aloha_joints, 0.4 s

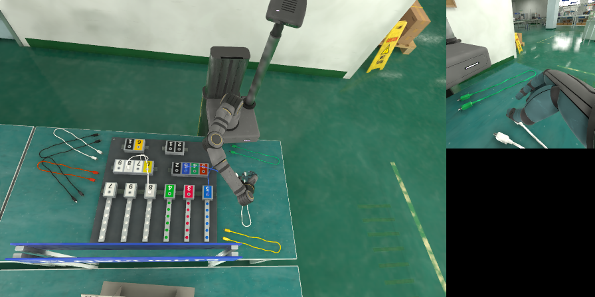R joints 37 87 72 72 -30 102 -56, 387 70 98, -72 -18 -67, -25 97 0, 11, tips 13 22 104, 12 57 106, 6 36 62. Torso joints 585. Base. Camera 863 -326 1366, -44 20 -88, 14 98 15
[0.648, 1.525, 1.255, 1.254, -0.532, 1.778, -0.986, 0.14, 0.013, 0.022, 0.104, 0.012, 0.057, 0.106, 0.006, 0.036, 0.062, 0.585, 0.000, 0.000, 0.000]

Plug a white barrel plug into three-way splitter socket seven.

[0.617, 1.585, 1.202, 1.208, -0.580, 1.740, -1.063, 0.14, 0.013, 0.023, 0.104, 0.012, 0.057, 0.105, 0.006, 0.036, 0.062, 0.585, 0.000, 0.000, 0.000]
